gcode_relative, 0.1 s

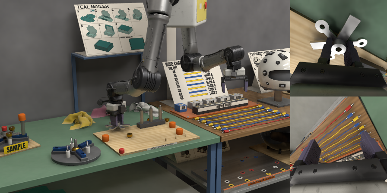R -253 0 222, -4 -4 -100, 96 26 -5, 94. L 313 122 47, -1 0 -100, -37 -93 0, 30. Base. Camera -420 1914 672, 30 -92 -25, -95 -30 -2

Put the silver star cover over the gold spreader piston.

T2 G91 G1 X1.7 Y12.0 Z10.0 A0.0 B0.0 C1.9 S0.0
